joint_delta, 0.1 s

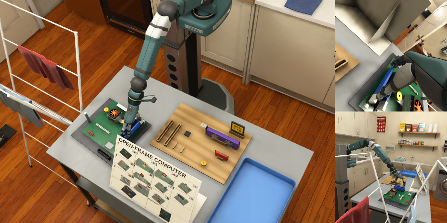R joints 90 61 72 9 -1, 70 -715 80, -1 -1 -100, 1 -100 1, 91, tips 15 -5 125, 21 100 126, 3 103 126. Torso joints 749. Base. Camera 838 -1330 1547, -38 43 -82, 83 55 -9

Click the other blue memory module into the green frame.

R499498499504501499t500499499i500500500m500498500
